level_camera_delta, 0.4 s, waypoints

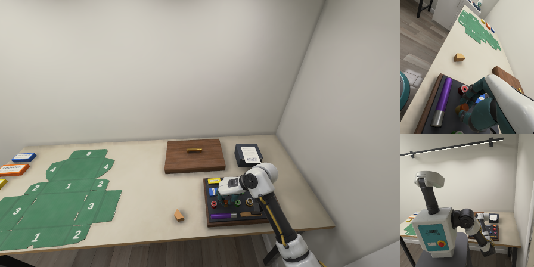R 104 642 344, -1 100 2, -98 -2 19, 9, tips 15 33 124, 24 57 126, 6 57 125, -10 43 56, -22 41 51. Base. Camera 706, 0 63 77, 100 0 0

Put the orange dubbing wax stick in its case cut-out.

R500508500500500500503t500498500i500502500m500502500r500500500l500500500
